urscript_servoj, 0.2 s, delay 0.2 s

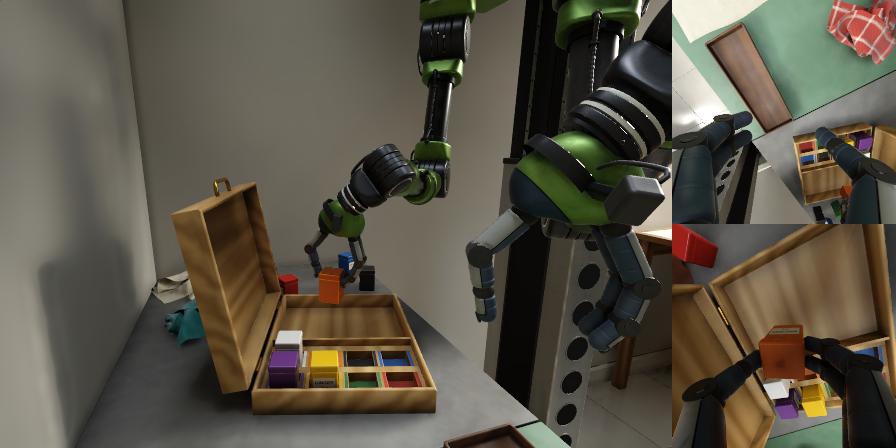R joints -48 11 92 -49 -91 -107, 474 62 144, 14 -9 -99, -85 50 -17, 40, tips 0 -29 145, 12 28 146, -12 28 146. L joints 53 8 117 49 -109 121, 397 490 254, 8 -5 -100, 86 -49 9, 69, tips 0 43 145, 12 -42 146, -12 -43 146. Torso joints 728. Base. Camera 639 715 399, -25 -94 -22, -97 26 0
servoj([-0.8451, 0.1961, 1.6099, -0.8507, -1.5845, -1.8748]) # right
rq_move(175) # right
set_thumb([0.000, -0.029, 0.145]) # right
set_index([0.012, 0.028, 0.146]) # right
set_middle([-0.012, 0.028, 0.146]) # right
servoj([0.9254, 0.1412, 2.0476, 0.8465, -1.9107, 2.1094]) # left
rq_move(116) # left
set_thumb([0.000, 0.043, 0.145]) # left
set_index([0.012, -0.042, 0.146]) # left
set_middle([-0.012, -0.043, 0.146]) # left
set_torso([0.728])
set_base([0.000, 0.000, 0.0000])

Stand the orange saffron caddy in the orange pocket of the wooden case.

servoj([-0.8990, 0.3713, 1.3027, -0.8105, -1.3450, -1.9074]) # right
rq_move(205) # right
set_thumb([0.000, -0.019, 0.142]) # right
set_index([0.012, 0.019, 0.145]) # right
set_middle([-0.012, 0.019, 0.145]) # right
servoj([0.9252, 0.1404, 2.0494, 0.8471, -1.9112, 2.1103]) # left
rq_move(115) # left
set_thumb([0.000, 0.044, 0.145]) # left
set_base([0.000, 0.000, -0.0002])
